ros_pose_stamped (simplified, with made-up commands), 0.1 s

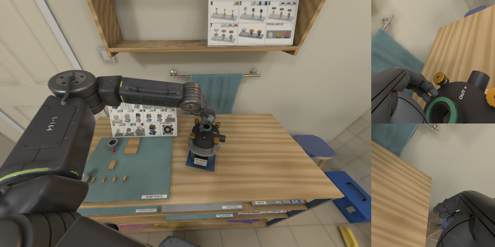R 419 -385 383, 0 0 -100, 100 0 0, 81, tips 13 -10 103, 18 89 104, 3 90 105, -11 90 102, -24 88 86. L 539 61 246, 0 0 -100, -91 42 0, 54, tips 13 -6 105, 20 -73 106, 5 -73 106, -8 -34 55, -18 -33 49. Base. Head 18 42. Camera 133 25 615, 71 23 -67, 31 -95 0
right_pose: {position: {x: 0.4189, y: -0.3848, z: 0.3825}, orientation: {x: -0.707, y: -0.707, z: 0.000, w: 0.001}}
right_gripper: {position: 0.0806}
right_thumb: {thumb_x: 0.0125, thumb_y: -0.0104, thumb_z: 0.1033}
right_index: {index_x: 0.0178, index_y: 0.0890, index_z: 0.1043}
right_middle: {middle_x: 0.0033, middle_y: 0.0896, middle_z: 0.1053}
right_ring: {ring_x: -0.0105, ring_y: 0.0899, ring_z: 0.1022}
right_little: {little_x: -0.0237, little_y: 0.0878, little_z: 0.0858}
left_pose: {position: {x: 0.5385, y: 0.0612, z: 0.2457}, orientation: {x: -0.539, y: 0.842, z: 0.000, w: 0.000}}
left_gripper: {position: 0.0540}
left_thumb: {thumb_x: 0.0126, thumb_y: -0.0061, thumb_z: 0.1046}
left_index: {index_x: 0.0201, index_y: -0.0729, index_z: 0.1057}
left_middle: {middle_x: 0.0052, middle_y: -0.0726, middle_z: 0.1055}
left_ring: {ring_x: -0.0079, ring_y: -0.0338, ring_z: 0.0552}
left_little: {little_x: -0.0179, little_y: -0.0332, little_z: 0.0495}
base: {forward: 0.0000, left: 0.0000, turn_left: 0.000}
head: {pan: 0.313, tilt: 0.731}

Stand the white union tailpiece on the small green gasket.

left_pose: {position: {x: 0.5384, y: 0.0608, z: 0.2710}, orientation: {x: -0.539, y: 0.842, z: 0.000, w: 0.000}}
left_gripper: {position: 0.0538}
left_thumb: {thumb_x: 0.0127, thumb_y: -0.0068, thumb_z: 0.1046}
left_index: {index_x: 0.0201, index_y: -0.0730, index_z: 0.1057}
left_middle: {middle_x: 0.0052, middle_y: -0.0728, middle_z: 0.1055}
left_ring: {ring_x: -0.0079, ring_y: -0.0338, ring_z: 0.0553}
left_little: {little_x: -0.0173, little_y: -0.0330, little_z: 0.0497}
